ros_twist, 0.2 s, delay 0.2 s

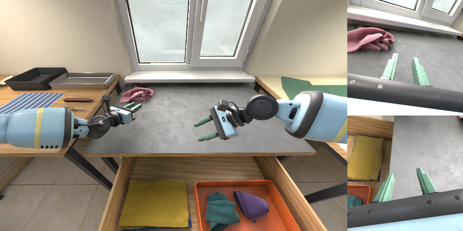R 524 -99 261, 10 73 -68, 92 18 34, 49. L 702 187 251, 88 -42 -20, -42 -91 5, 31. Base. Head 0 43. Camera 241 0 611, 73 0 -68, 0 -100 0

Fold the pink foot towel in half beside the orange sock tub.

right_twist: {linear: {x: 0.000, y: 0.000, z: 0.000}, angular: {x: 0.00, y: 0.00, z: 0.00}}
right_gripper: {position: 0.049}
left_twist: {linear: {x: 0.065, y: 0.024, z: -0.032}, angular: {x: 0.05, y: 0.26, z: 0.65}}
left_gripper: {position: 0.031}
cmd_vel: {linear: {x: 0.000, y: 0.000}, angular: {z: 0.00}}
head: {pan: 0.00, tilt: 0.00}
